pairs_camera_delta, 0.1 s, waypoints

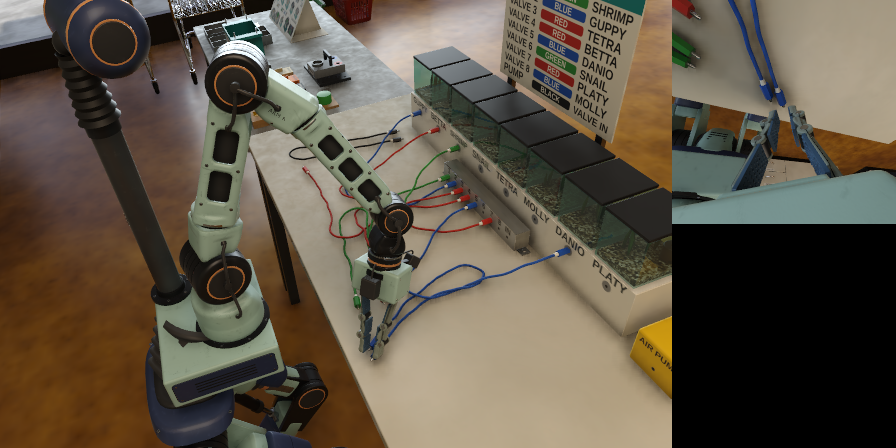R 71 238 1093, -9 91 39, 82 29 -49, 19. Base. Camera 929, -10 -77 -63

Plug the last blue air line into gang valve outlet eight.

position x=+1 y=+3 z=+2 rotation rx=-0.8 ry=-0.9 rz=-0.9 | base forward=+0 left=+0 turn_left=+0.0
